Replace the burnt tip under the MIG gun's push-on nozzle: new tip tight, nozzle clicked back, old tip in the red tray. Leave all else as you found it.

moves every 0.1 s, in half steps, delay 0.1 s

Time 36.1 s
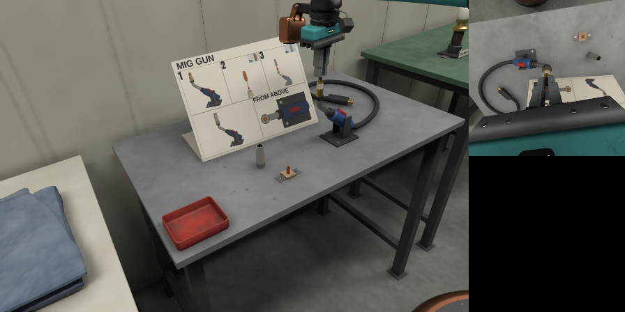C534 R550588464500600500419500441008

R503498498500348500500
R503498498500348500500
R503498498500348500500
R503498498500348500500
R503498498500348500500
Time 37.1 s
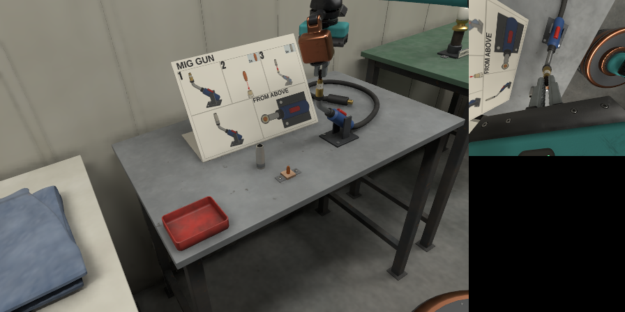C534 R550588464500600500591500459008

hold
hold
hold
R502498499500518500510
R502498499500540500508
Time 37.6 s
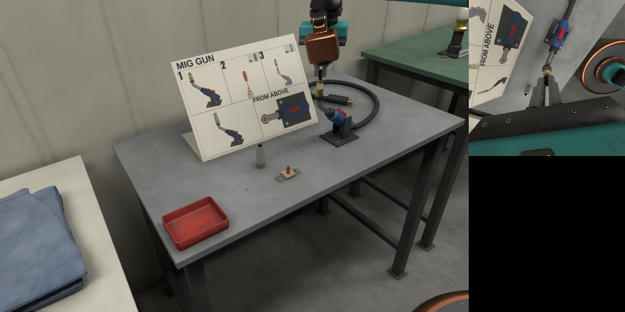C534 R550588464500600500594500466008

R502498499500578500500
R503496498500610500500
R503496498500634500500
R503498498500646500500
R502498499500650500500
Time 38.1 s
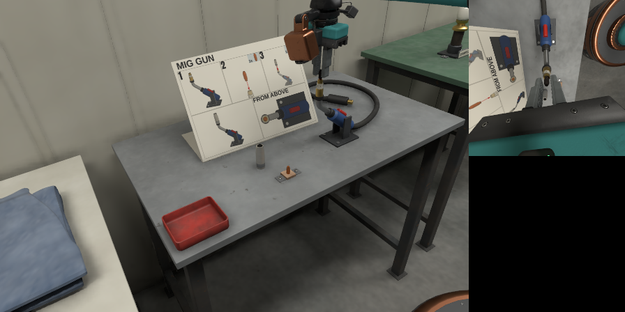C534 R550587464500600500558500418016

R502498499501650502500
R502498499501650502500
R502498499501650502500
R502498499500652500500
R502498499500652500500
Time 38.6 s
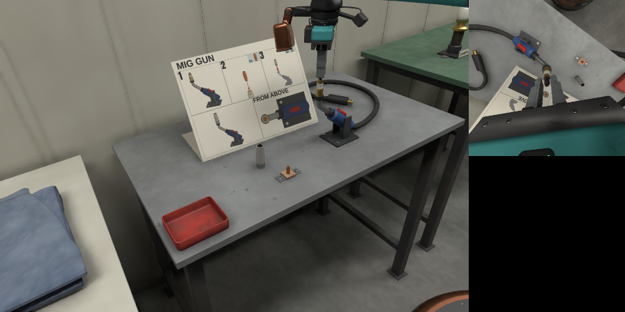C534 R550588464500600500461500408016

R502498499500652500500
R502496499500650500500
R502496499500650500500
R502498499500650500500
R500498497500650500500
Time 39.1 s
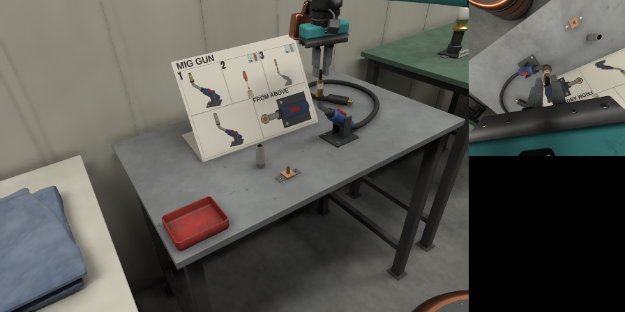C534 R550587464500600500401500486016

R500498497500650500500
R500498497500652500500
R502498499500652500500
R502498499499648498500
R502496499499630498500
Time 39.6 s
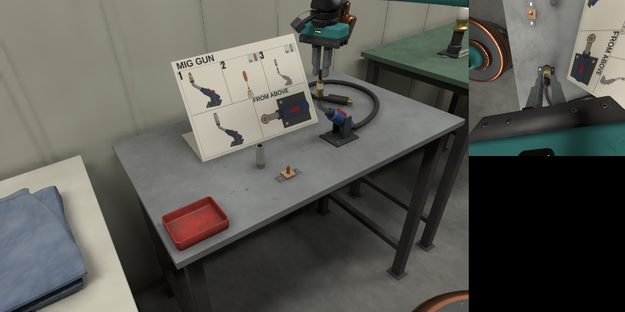C534 R550588464499600500436499577016

R502498499499606498500
R502498499500568500500
R502498499500536500500
R502498499500514500500
hold
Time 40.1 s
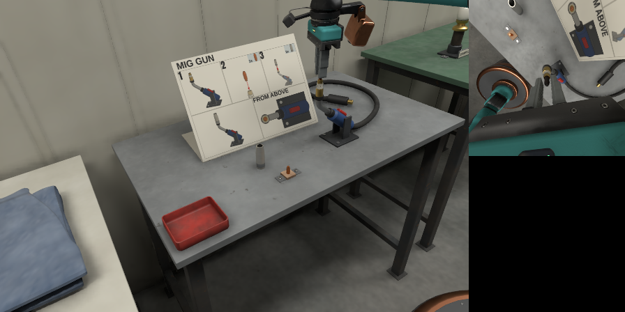C534 R550588464500600500488500599016

hold
hold
R502496499500500500484
hold
hold
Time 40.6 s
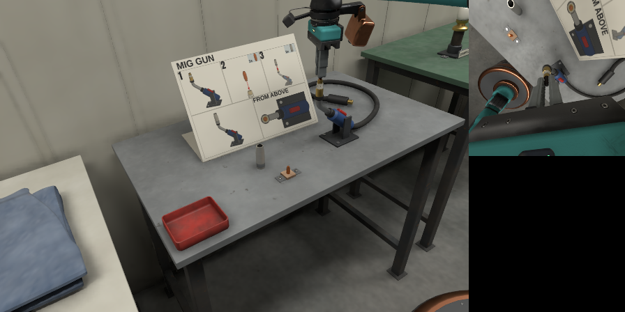C534 R550588464500600500490500599009

hold
R502496499500492500500
R502496499500466500500
R502496499500432500500
R502496499501396502500
R502496499501372502500
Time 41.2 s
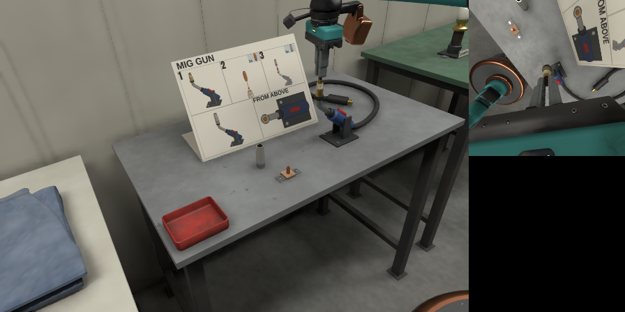C534 R550588464500600500470500595008

R502496499501356502500
R502496499500350500500
R502496499500348500500
R502496499501348502500
R502494499501348502500
